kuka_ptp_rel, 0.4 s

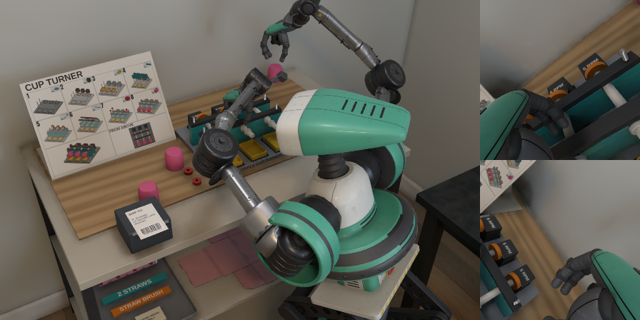R joints 152 72 -90 91 -87 96 -161, 524 -393 272, 0 0 -100, 100 1 0, 35, tips 15 22 125, 24 72 126, 6 72 125, -10 40 66, -21 39 59. L joints 133 -8 -92 72 80 -71 63, 543 -226 122, 5 -3 -100, -92 38 -6, 36, tips 15 -21 124, 24 -72 125, 6 -72 125, -10 -41 64, -22 -40 58. Torso joints 110. Base. Camera -291 976 1064, 46 -65 -61, -82 -57 -1

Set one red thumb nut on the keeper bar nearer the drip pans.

R: PTP_REL {A1 -0.03, A2 -0.12, A3 -0.02, A4 -0.04, A5 -0.02, A6 -0.02, A7 0.05}
R: GRIP(35.0)
L: PTP_REL {A1 3.52, A2 5.37, A3 1.73, A4 4.80, A5 1.11, A6 -7.05, A7 5.94}
L: GRIP(35.5)
L: SET_thumb({thumb_x 0.2, thumb_y -0.9, thumb_z 0.0})
L: SET_ring({ring_x 0.0, ring_y 0.0, ring_z 1.2})
L: SET_little({little_x 0.9, little_y 0.3, little_z 1.1})
